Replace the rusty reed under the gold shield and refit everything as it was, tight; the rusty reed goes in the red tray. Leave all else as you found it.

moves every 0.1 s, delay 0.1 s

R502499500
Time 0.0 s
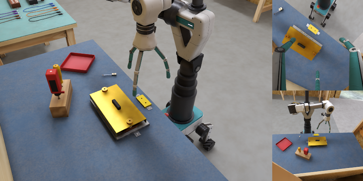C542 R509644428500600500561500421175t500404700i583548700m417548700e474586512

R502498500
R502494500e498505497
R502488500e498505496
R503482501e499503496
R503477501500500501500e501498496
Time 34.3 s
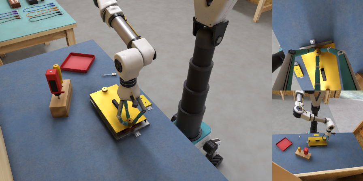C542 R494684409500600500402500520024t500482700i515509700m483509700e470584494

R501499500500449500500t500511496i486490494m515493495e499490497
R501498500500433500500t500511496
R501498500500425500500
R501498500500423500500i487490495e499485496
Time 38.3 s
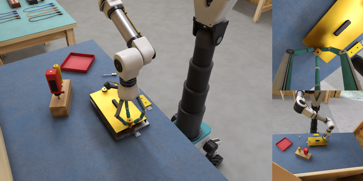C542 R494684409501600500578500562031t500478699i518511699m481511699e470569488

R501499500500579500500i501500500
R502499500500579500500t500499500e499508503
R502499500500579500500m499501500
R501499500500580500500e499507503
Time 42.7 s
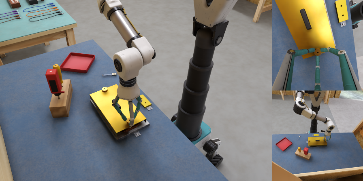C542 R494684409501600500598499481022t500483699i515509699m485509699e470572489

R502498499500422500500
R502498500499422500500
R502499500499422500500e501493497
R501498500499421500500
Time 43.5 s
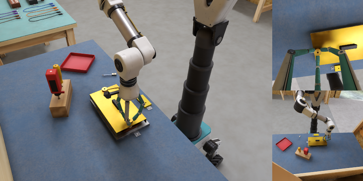C542 R494684409500600500492500600022t500483699i515509699m485509699e471567486

R501499500500469500500
R501499500
Rt500506499i490493497m508496498
hold
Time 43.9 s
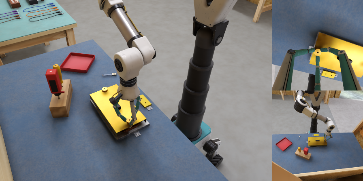C542 R494684409500600500466500594022t500483699i515509699m485509699e471567486

hold
Rt500507498
R501497500
R501495500
R501493500
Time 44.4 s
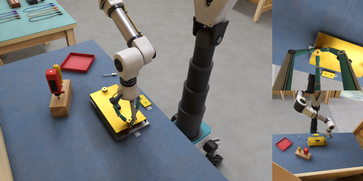C542 R494683409500600500466500594023t500482699i515509700m484509699e471567487

R502492500
R502492500
R502493500
R501495500
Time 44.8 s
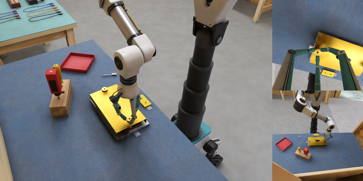C542 R494681409500600500466500594023t500482699i515509700m485509699e470565487

hold
hold
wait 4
R498496507500509500500
R494492516500520500500e491492514
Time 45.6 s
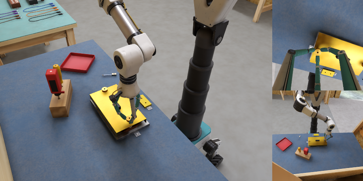C542 R494681409500600500466500594023t500482699i515509700m485509699e470565487

R487487530500537500500e483486529
R483484541500551500500
R479486550500561500500
R477490555501566500500
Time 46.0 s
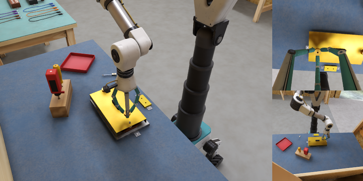C542 R491678417500600500498500600023t500482699i515509700m485509699e466562494

R476495557501568500500t500508497i488492495m510495496e478496556
R475498558501569500500t500510497i486491494m512494496e481499557
R475499558501569500500m512493496e484500560
R475499558500569500500e487503563
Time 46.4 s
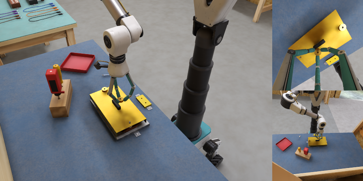C542 R483676435500600500566500575022t500483699i515509700m485509699e459560513

R475500558500569500500e490504563
R475500558501569500500m513494496e494506564
R476501558501569500500e498509565
R476502557501569500500e501509566
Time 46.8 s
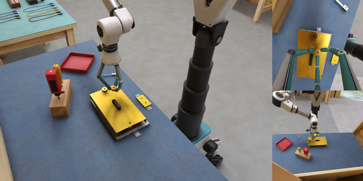C542 R475676454500600500600500509022t500483699i514509699m485508699e456561533

R476507555500569500500e505512565
R477514554500569500500e508515561
R478521552501569500500e510517555
R479528549501569500500e511518546
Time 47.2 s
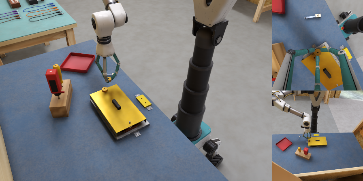C542 R466679474500600499572499430022t500483699i515509699m485508699e458566558

R483535541501567500500e510520535
R487538531500562501500e509522526
R493535519500549501500e506520514
R497528510500535501500e503516503
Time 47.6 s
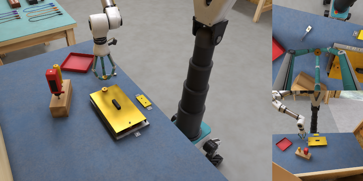C542 R461689486501600500515500401022t500483699i515509699m485508699e461571566

R500521503500520500500t501508498i488492496m510496497e501511498
R501516500t500506498i491493496m508498497
Ri490493496
R502504500m508497498
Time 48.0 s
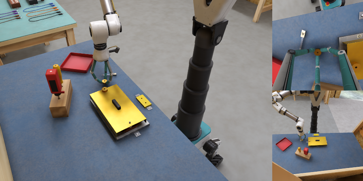C542 R459697489500600500484500401022t500483699i515509699m485509699e461575566

Ri489493496
hold
hold
Rt500503499i495496498m504498499
Rt500499500i500499500m501500500
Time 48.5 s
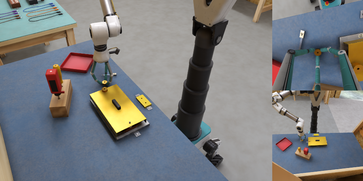C542 R460698489500600500483500401023t500482699i515509699m484509699e461576566

R501498500i501500500m499501500
R501497500t500499500i501501500m498501500
R501494499t500498500i502501500m498501500
R501491499500502500500t500497500i502501500m498502500
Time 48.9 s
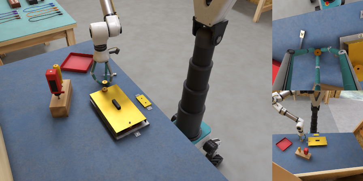C542 R460698489500600500483500401027t500480699i517510700m483510699e461576566

R502485500500507500500t500496500i505503500m496502500
R502478499500515500500t500496500
R503471493500531500500
R503466485500547500500
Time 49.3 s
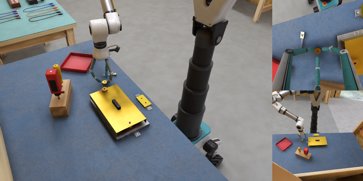C542 R460692488500600499469500405037t500475699i522513700m479512699e462574568

R505465475500559500500e497495492
R506466468500565500500e495497484
R507468462500568500500e493496476
R508470459501569500500
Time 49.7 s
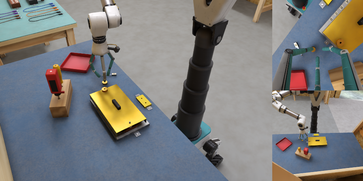C542 R460683481500600499422500437038t500475699i522513700m479512699e461573566

R509474456500569500500
R508478455500569500500
R508488460500568500500e496507468
R507497467500565500500e498510472
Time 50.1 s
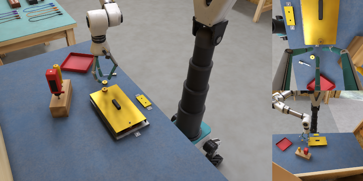C542 R462675467500600500400500509038t500475699i522513700m479512699e458573555

R505506478500554500500e499509481
R503511487500541500500e501512490
R502510495500525500500e501509497
hold
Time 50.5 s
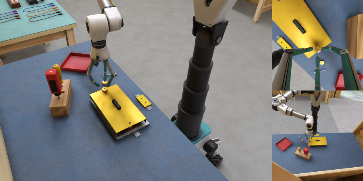C542 R463677460500600500422500562038t500475699i522513700m479512699e458576547

hold
hold
hold
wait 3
R502506500500506500500
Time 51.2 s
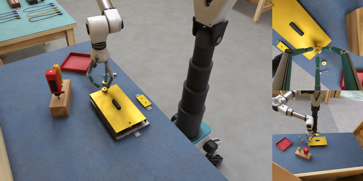C542 R463678460500600500426500567038t500475699i522513700m479512699e458578547

R502514500499513501500
R502520500499517501500
R502521500500517501500
R501514500500512500500
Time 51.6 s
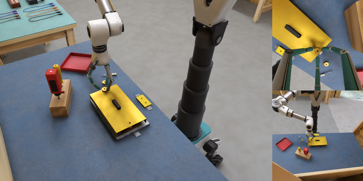C542 R463682460500600500435500576038t500475699i522513700m479512699e458580547

R501508500500507500500
hold
hold
hold
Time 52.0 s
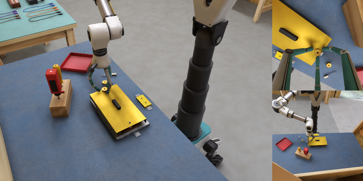C542 R463686460500600500442500581038t500475699i522513700m479512699e459583546

hold
R502499500500497500500t500504501i496497500m504498501
R502498500500494500500
R502498500500492500500t500504500i496497500m504498500
R501498500500491500500t500506500i495498500m505497500
